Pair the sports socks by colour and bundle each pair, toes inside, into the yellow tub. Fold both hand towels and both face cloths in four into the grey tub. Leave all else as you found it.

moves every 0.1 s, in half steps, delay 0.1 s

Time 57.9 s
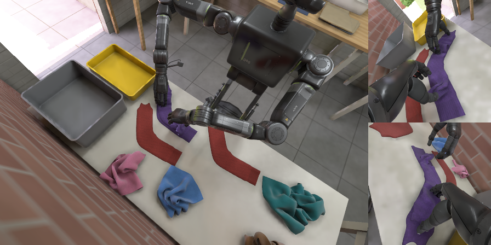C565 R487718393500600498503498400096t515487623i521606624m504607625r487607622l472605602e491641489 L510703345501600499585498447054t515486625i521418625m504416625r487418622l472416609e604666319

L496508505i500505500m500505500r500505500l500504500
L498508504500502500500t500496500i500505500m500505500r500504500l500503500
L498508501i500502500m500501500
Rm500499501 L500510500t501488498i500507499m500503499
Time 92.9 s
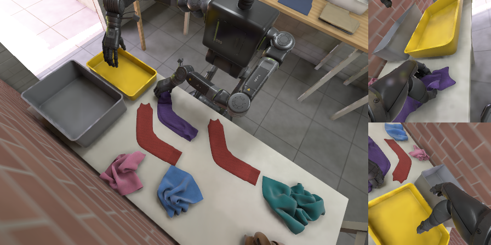C565 R431671419500600500477500403096t515487623i521606624m504606625r487607622l472605602e456642515 L487718399498600500600502505043t515480624i521423625m504422625r487422622l472420609e572663348

Lt500505500
Lt500500501i500502500m500502500r500502500l500502500
Lt500493500r500506500l500506500
Lt501486498i500506499m500503499
Lt501479496i500509499m500504499
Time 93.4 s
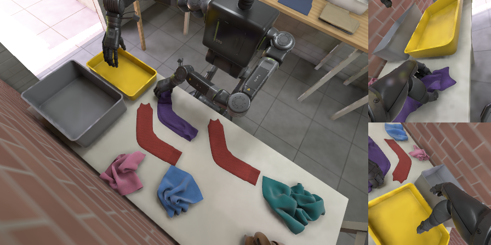C565 R431671419500600500477500403096t515487623i521606624m504606625r487607622l472605602e456642515 L487718399498600500600502505047t515485625i521423625m504423625r487424622l472422609e572663348

Lt501481496i500509499m500505499r500503500l500503500
Lt500489498m500505500r500504500l500504500
Lt500497500i500503500m500505500r500505500l500505500
Lt500502501r500505500l500505500
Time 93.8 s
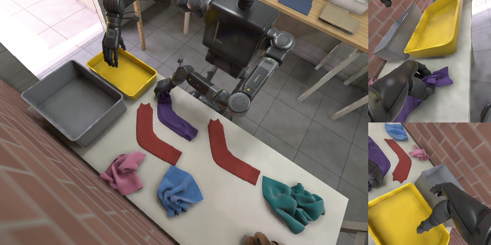C565 R431671419500600500477500403096t515487623i521606624m504606625r487607622l472605602e456642515 L487718399498600500600502505018t516463621i521433624m504428624r487429622l472427609e572663348

Lt500503501m500503500r500505500l500505500
Lt500504501
Lt500501501i500501500r500503500
Lt500495499i500504500m500502500l500501500
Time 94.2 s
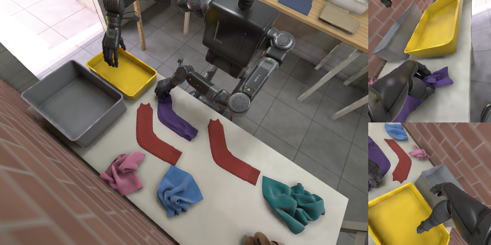C565 R431671419500600500477500403096t515487623i521606624m504606625r487607622l472605602e456642515 L487718399498600500600502505018t516466622i521434624m504432624r487435622l472433609e572664348

Lt501487496i500507498m500504499l500501500
Lt502478491i500513496m500507498r500502500l500502500
Lt502479491i500512496m500508498l501503500
Lt503481491i499513496r500502500
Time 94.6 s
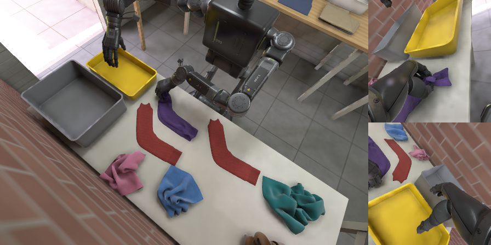C565 R431671419500600500477500403096t515487623i521606624m504606625r487607622l472605602e456642515 L487718399498600500600502505005t516457620i521439624m504437624r487437622l472435609e572664348

Lt503481491i499514496m501507499r500502500l500502500
Lt503480490i499515495m501507498r500503500l500502500
Lt503479490i499516495m500508498l500503500
Lt503478489i499517494m500508497r500503500l500503500
hold
Lt503477488m501508497r500502500l500502500
hold
Li500518493
Lm500509497r500501499
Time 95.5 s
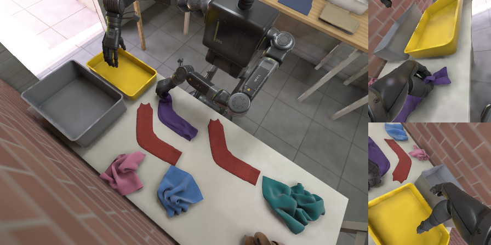C565 R431671419500600500477500403096t515487623i521606624m504606625r487607622l472605602e456642515 L487718399498600500600502505003t516457621i521439625m504439625r487443622l472441609e572663348

Lt503476488
Ll500501500
L502490496r500501500
L502482493
L503476490i498519493
L503476490m501510496r500501500
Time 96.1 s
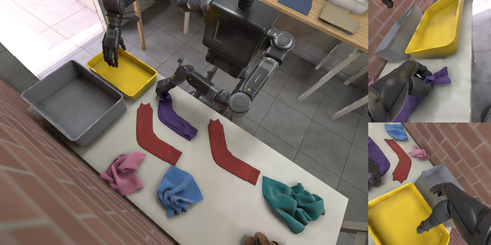C565 R431671419500600500477500403096t515487623i521606624m504606625r487607622l472605602e456642515 L487717398498600500600502505003t516457621i522439625m504439625r487444622l472442609e572663348

L501474489t503475487
L503476490r500502500l500501500
L503476490m500510496
L503476490
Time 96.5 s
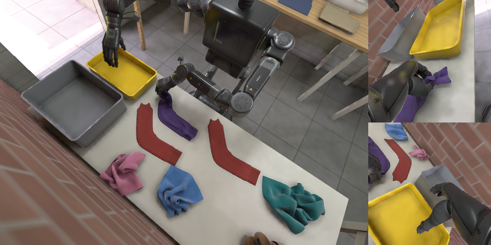C565 R431671419500600500477500403096t515487623i521606624m504606625r487607622l472605602e456642515 L487712396498600500600502505002t516457621i521439625m505440625r487444622l472443609e573660346

L503476490
L501478492
L502484493
L503494498i499520493
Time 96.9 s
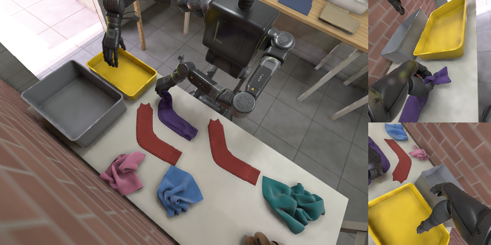C565 R431671419500600500477500403096t515487623i521606624m504606625r487607622l472605602e456642515 L487708394498600500600502505002t516457622i521439625m504440625r487445622l472443609e574658345

L503498500
Li498520492l500501500
Lt503473487m500511496r500501500
hold
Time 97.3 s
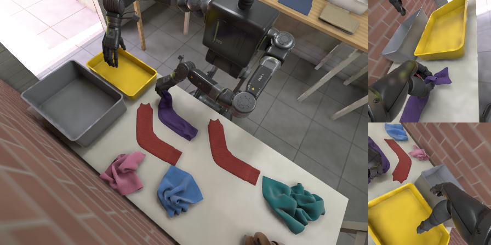C565 R431671419500600500477500403096t515487623i521606624m504606625r487607622l472605602e456642515 L487707394498600500600502505002t517457622i522440626m504440625r487445622l472444609e574657344

Lt503473486i499520492
Lt504472485m501511495r500502500l500501500
Li500521491
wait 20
L503506508e494500502
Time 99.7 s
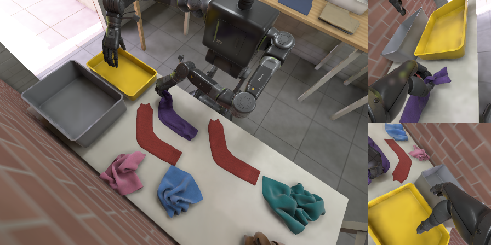C565 R431671419500600500477500403096t515487623i521606624m504606625r487607622l472605602e456642515 L487707394498600500600502505002t516457622i520439626m504440626r487447622l472445609e574657344

L501516514e491506507
L502520519e490512510
L501518517e493512511
L503518513
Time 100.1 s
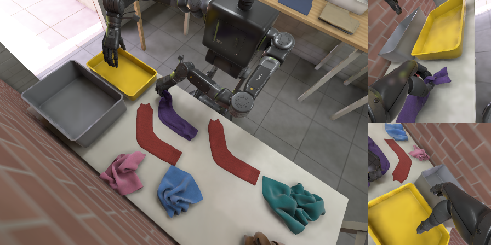C565 R431671419500600500477500403096t515487623i521606624m504606625r487607622l472605602e456642515 L487710397498600500600502505002t516457622i520439626m504440626r487447622l472445609e573658346

L503518510
L503516508
L502514506
L502514503
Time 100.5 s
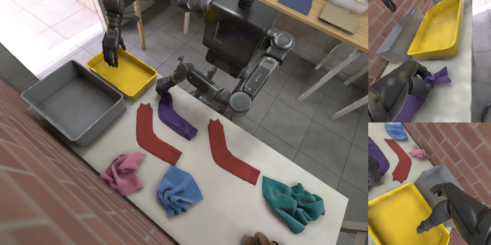C565 R431671419500600500477500403096t515487623i521606624m504606625r487607622l472605602e456642515 L487714399498600500600502505002t516457622i520439626m504440626r487447622l472445609e572661347

L501512502
L502510499
L503510500t504473486
Lt502480491i500517494m501509496r500500499l500499500
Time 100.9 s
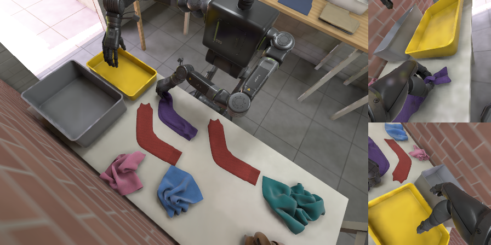C565 R431671419500600500477500403096t515487623i521606624m504606625r487607622l472605602e456642515 L487717399498600500600502505002t516457622i520439626m504440626r487447622l472445609e572663348

L503502500t500496498i500508497m501504498r500496499l500495500
Lt499507501i500502499m500501499r500493500l500494500
Lt499509502i500501499m500500499l500494500
Lt499508502
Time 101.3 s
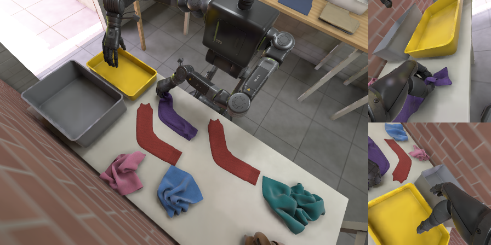C565 R431671419500600500477500403096t515487623i521606624m504606625r487607622l472605602e456642515 L487718399498600500600502505007t515462623i521440625m504440625r487442622l472440609e572663348

Lt500508501i500498500m500497500r500496500l500496500
Lt500507500
Lt500506500i500498500
hold
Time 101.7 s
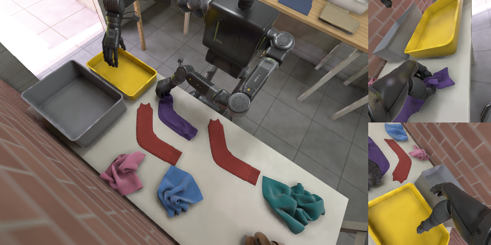C565 R431671419500600500477500403096t515487623i521606624m504606625r487607622l472605602e456642515 L487718399498600500600502505017t515471624i521439625m504438625r487437622l472436609e572663348

Lt500504500i500497500m500497500r500497500l500497500
hold
Lt500505500i500496500m500496500r500496500l500496500
Li500496500m500497500l500497500
Lt500505500i500496500m500496500r500496500l500496500
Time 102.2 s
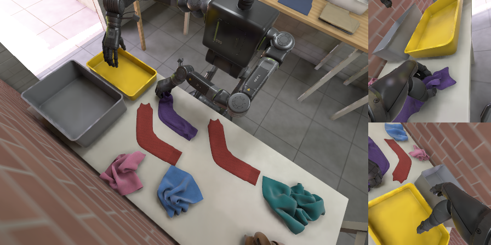C565 R431671419500600500477500403096t515487623i521606624m504606625r487607622l472605602e456642515 L487718399498600500600502505025t515475624i521435625m504435625r487434622l472432609e572663348

Lt500505500i500496500m500496500r500496500l500496500
Lt500505500i500496500m500496500r500496500l500496500
Lt500505500i500496500m500496500r500496500l500496500
Lt501505500i500496500m500496500r500496500l500496500
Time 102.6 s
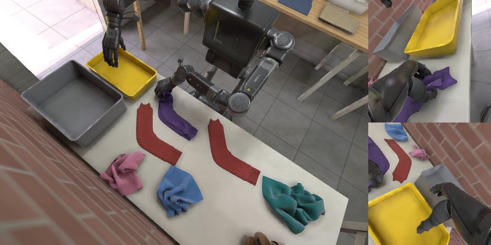C565 R431671419500600500477500403096t515487623i521606624m504606625r487607622l472605602e456642515 L487718399498600500600502505035t515480624i521430625m504430625r487429622l472427609e572663348

Lt500502500i500496500m500496500r500496500l500496500
Li500496500m500496500r500496500l501496500
Lt500501500i500496500m500496500r500496500l501496500
Li500497500
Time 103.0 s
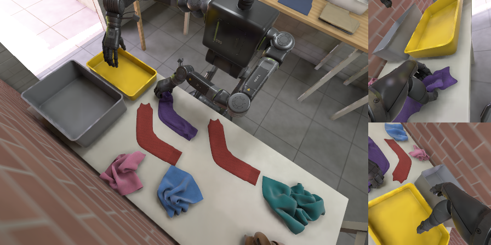C565 R431671419500600500477500403096t515487623i521606624m504606625r487607622l472605602e456642515 L487718399498600500600502505044t515484624i521425625m504425625r487424622l472422610e572663348

hold
Lt500502500i500497500m500497500r500497500l500497500
Lt500503500i500497500m500497500l500497500
hold
hold
Lt500502500i500498500m500498500r500498500l500498500
Lt500503500i500497500m500497500r500497500l500497500
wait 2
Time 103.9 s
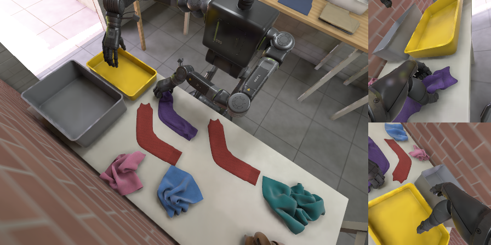C565 R431671419500600500477500403096t515487623i521606624m504606625r487607622l472605602e456642515 L487718399498600500600502505058t515489624i521417625m504417625r487417622l473414610e572663348

Lt500502500i500498500m500498500r501498500l500498500
Lt500503500i500497500m500497500r501497500l500497500
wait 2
Lt500502500i500498500m500498500r500498500l500499500
Lt500503500i500497500m500497500r500497500l500498499
hold
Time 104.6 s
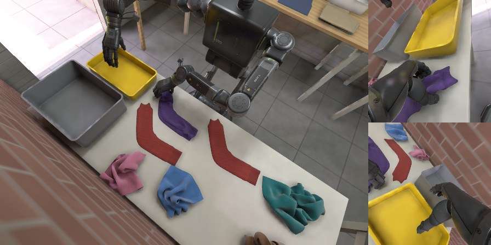C565 R431671419500600500477500403096t515487623i521606624m504606625r487607622l472605602e456642515 L487718399498600500600502505064t515493624i521414625m504413625r488413622l473411609e572663348

hold
Lt500502500i500499500m500499500r500498500l500499500
Lt500503500i500497500m500497500r500497500l500499500
Ll500498499
Ll500498499
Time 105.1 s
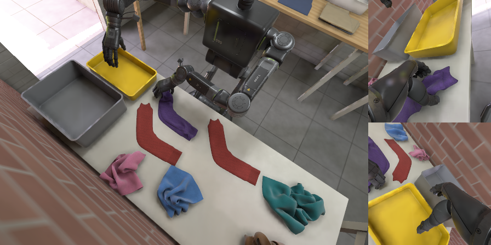C565 R431671419500600500477500403096t515487623i521606624m504606625r487607622l472605602e456642515 L487718399498600500600502505071t515496624i521410625m504410625r488409622l472409608e572663348

Lt500502500i500499500m500499500r500499500l500497499
Lt500503500i500497500m500497500r500497500l499495498
hold
hold
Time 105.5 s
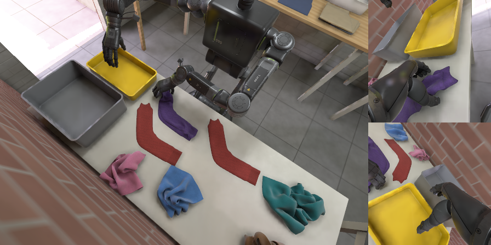C565 R431671419500600500477500403096t515487623i521606624m504606625r487607622l472605602e456642515 L487718399498600500600502505078t515499624i521407625m504407625r488406622l473407608e572663348

Lt500502500i500499500m500499500r500498500l500497499
Lt500503500i500497500m500497500r500497500l500495498
hold
hold
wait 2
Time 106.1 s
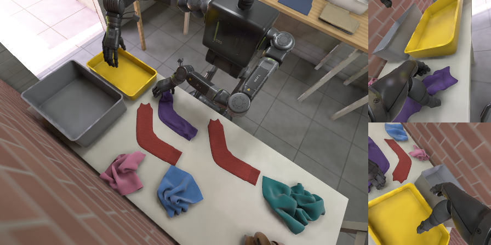C565 R431671419500600500477500403096t515487623i521606624m504606625r487607622l472605602e456642515 L487718399498600500600502505085t515503624i522403625m504403625r488403622l473402606e572663348

L503458498t500501500i499499500m500499500r500499500l500499500
L505422496t500502500i499498500m500498500r500498500l500498499
L505410496t500502500r500498500e493446485
L509426495i500499500
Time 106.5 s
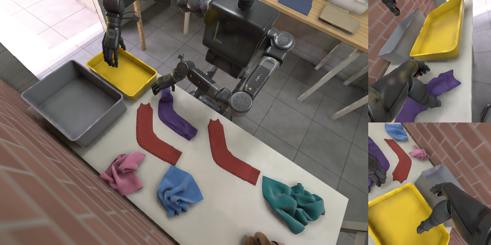C565 R431671419500600500477500403096t515487623i521606624m504606625r487607622l472605602e456642515 L487708399498600500600502505088t515505624i521401625m503402625r488401622l473402606e572660347

R506498498 L514440489
R509500495500498500500t500501500 L518454481
R517502492500496500500 L524464469
R521504491500494500500m500499500r500499500l500499500 L528468458
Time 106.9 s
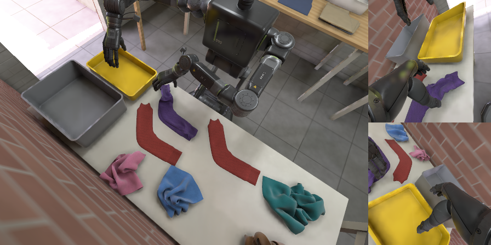C565 R432672418500600500478500402096t515488623i521606624m504606625r487607622l472605602e456643514 L490697396498600500600502505089t515505624i521401625m503401625r488401622l473401605e573652343

R527506486500492500500 L536470449500502500500
R530508484500492500500t500501501i500499501r500499500l500499500 L543472441
R536510482500490500500t500500501l501498501 L547474433500500497500e564478465
R540512479500490500500m500499500r500499500l501498502 L550478431500500497500e568476467
